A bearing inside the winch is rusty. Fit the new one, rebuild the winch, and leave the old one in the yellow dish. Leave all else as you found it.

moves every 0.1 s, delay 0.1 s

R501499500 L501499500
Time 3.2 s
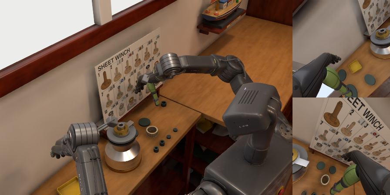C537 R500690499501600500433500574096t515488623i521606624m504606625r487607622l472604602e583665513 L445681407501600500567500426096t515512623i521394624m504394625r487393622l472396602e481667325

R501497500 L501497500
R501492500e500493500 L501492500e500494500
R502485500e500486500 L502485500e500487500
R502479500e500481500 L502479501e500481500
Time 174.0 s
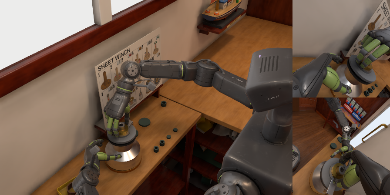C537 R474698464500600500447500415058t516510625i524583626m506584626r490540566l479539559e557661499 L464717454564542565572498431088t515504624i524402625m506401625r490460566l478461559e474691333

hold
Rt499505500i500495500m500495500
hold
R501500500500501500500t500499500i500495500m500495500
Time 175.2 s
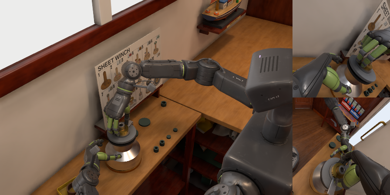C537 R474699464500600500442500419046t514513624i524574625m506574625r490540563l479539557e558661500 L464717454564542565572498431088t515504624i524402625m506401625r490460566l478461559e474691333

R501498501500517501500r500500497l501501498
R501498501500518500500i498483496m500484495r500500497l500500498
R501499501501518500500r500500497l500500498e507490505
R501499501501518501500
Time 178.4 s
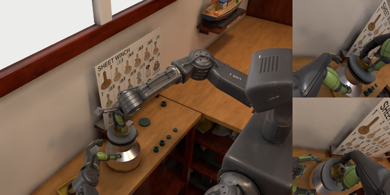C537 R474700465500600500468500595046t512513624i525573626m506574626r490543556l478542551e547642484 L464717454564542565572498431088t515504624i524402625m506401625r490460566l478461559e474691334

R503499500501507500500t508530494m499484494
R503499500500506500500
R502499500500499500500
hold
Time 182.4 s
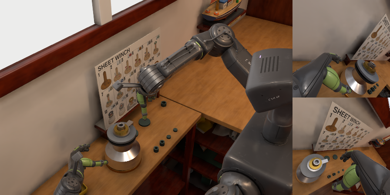C537 R497676465499600500487500599080t515499624i524594625m506594625r490540566l479539559e562618486 L453712443564542565572498430088t515504624i524402625m506401625r490460566l478461559e475690327

R511495500
R504497500 L501499500
hold
hold
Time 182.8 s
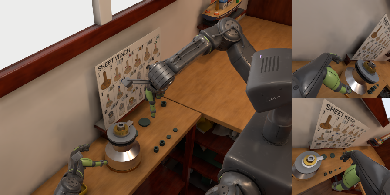C537 R503674465500600500487500599080t515500624i524594625m506594625r490540566l478539560e566615487 L453712443564542565572498430088t515504624i524402625m506401625r490460566l478461559e476690327

hold
hold
hold
hold
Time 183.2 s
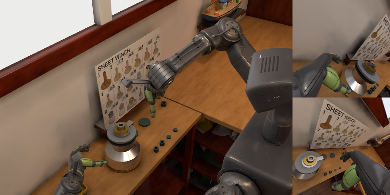C537 R503674465500600500487500599080t515500624i524594625m506594625r490540566l478539560e566615487 L453712443564542565572498430088t515504624i524402625m506401625r490460566l478461559e476690327

hold
hold
hold
hold
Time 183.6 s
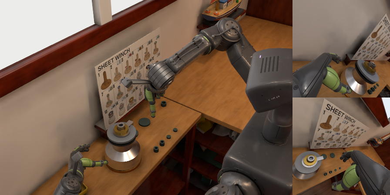C537 R503674465500600500487500599080t515500624i524594625m506594625r490540566l478539560e566615487 L453712443564542565572498430088t515504624i524402625m506401625r490460566l478461559e476690327

done
